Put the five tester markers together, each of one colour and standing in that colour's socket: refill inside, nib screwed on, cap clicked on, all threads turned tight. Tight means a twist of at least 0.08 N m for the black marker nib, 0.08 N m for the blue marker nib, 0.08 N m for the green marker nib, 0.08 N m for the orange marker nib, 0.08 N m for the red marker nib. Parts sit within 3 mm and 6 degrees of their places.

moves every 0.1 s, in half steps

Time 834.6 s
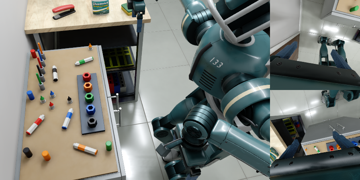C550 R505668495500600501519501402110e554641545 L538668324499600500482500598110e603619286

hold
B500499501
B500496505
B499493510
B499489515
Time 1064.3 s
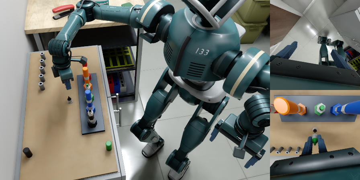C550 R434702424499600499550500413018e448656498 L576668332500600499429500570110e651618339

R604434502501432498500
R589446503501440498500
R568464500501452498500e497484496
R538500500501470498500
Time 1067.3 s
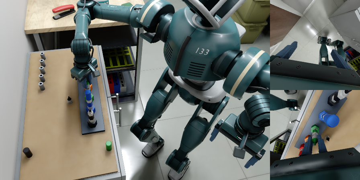C550 R453702424499600501436500423018e449655499 L576668332500600499429500570110e651618339

R502502501498614499500
R503502499501616498500
R503502499501614498500
R503502499500614500500
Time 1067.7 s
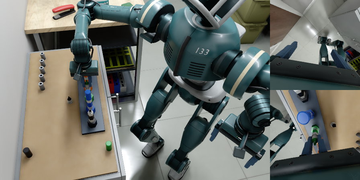C550 R453702424500600501400500499018e449656499 L576668332500600499429500570110e651618339

R503502499498614499500e501496503
R501502498498614499500
R501502498498614499500
R501502498500612500500
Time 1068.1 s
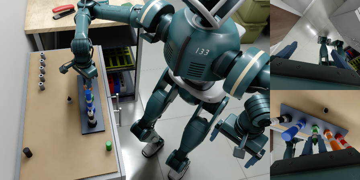C550 R453702424500600500435500576018e449656499 L576668332500600499429500570110e651618339

R501500498500614500500
R501500498500616500500
R501500498498614499500e501498503
R498500499498616499500
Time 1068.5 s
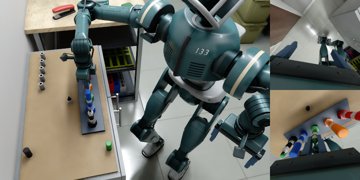C550 R453702424500600500515500599018e449656499 L576668332500600499429500570110e651618339

R498500499500616500500
R498500499500614500500
R500500500500606500500
R500500500500566500500
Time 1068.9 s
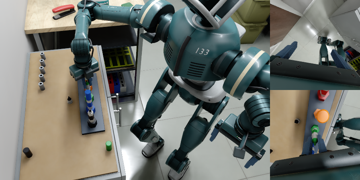C550 R453702424500600500584501554018e449657499 L576668332500600499429500570110e651618339

R500500500500524500500
hold
hold
R500500500500452500510e499492497
